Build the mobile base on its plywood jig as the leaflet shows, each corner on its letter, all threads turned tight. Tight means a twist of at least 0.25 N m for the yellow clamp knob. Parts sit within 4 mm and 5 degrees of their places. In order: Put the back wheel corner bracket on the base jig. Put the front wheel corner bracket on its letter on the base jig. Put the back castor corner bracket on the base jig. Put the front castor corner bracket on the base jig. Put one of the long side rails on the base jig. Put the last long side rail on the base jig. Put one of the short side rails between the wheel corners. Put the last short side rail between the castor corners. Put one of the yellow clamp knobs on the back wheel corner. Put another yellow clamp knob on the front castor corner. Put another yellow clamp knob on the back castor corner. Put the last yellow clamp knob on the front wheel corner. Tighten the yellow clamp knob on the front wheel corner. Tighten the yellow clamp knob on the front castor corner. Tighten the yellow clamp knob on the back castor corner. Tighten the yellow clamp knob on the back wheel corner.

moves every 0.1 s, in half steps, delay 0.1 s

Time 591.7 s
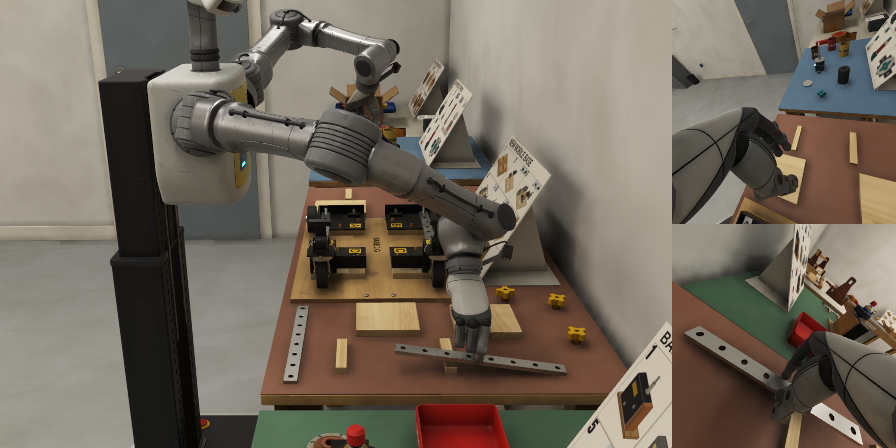C519 R557664540501600500496500400009t517534623i518567625m507549567r489547560e498563528 L519608775527596504561486422036t514476634i525423635m506423635r489423631e457536803

Rt506521491
Rt506520491
Rt506520491
Rt506520491
Rt506520492
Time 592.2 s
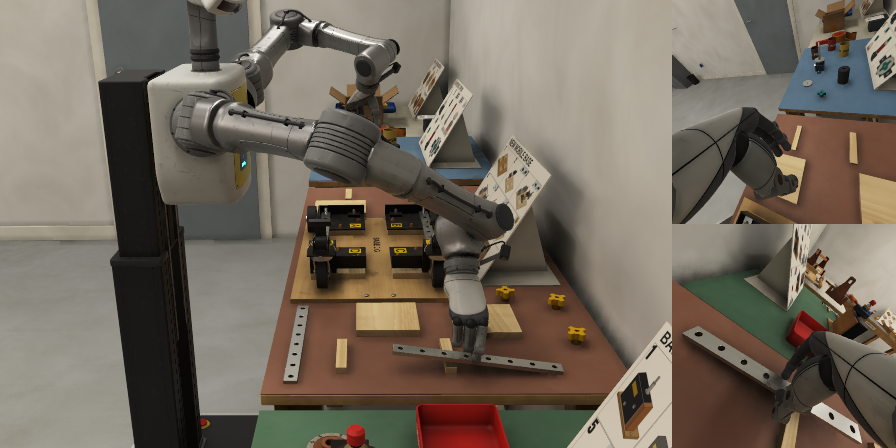C519 R556664540500600500496500400009t517534623i518568625m507549567r489547560e497563528 L519608775527596504560486422036t514476634i525423635m506423635r489423631e457536803

Rt506520492
Rt506520492
Rt506520492
R498502501498496501500t506520492
R498510501498492501500t506520492
R498516501500492500500t506520492i504478488
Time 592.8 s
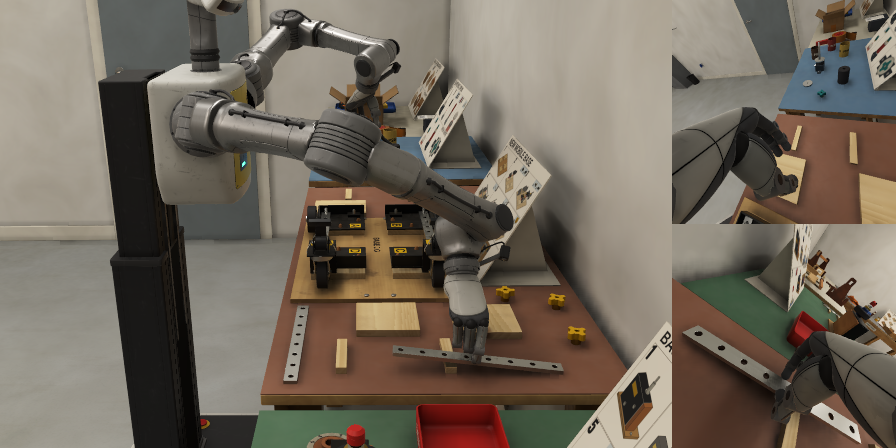C519 R556665540500600499498499400009t517534623i518568625m507549567r489547560e497563528 L519608775527596504560486422036t514476634i525423635m506423635r489423631e457536803

R498514501500494500500t506520492
R496512501t507521491i504479489
Rt506521491
Rt506521491
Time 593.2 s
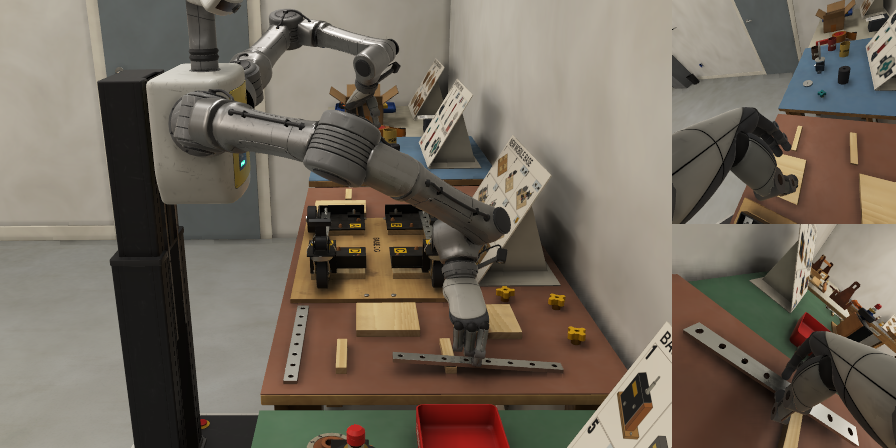C519 R556666540500600499501499400009t517533623i518567624m507549567r489547560e498564528 L519608775528596504560486422036t514476634i525423635m506423635r489423631e457536803

Rt506521491
R496510501502498501500t506521492i504480490
Rt506521492
Rt506521492
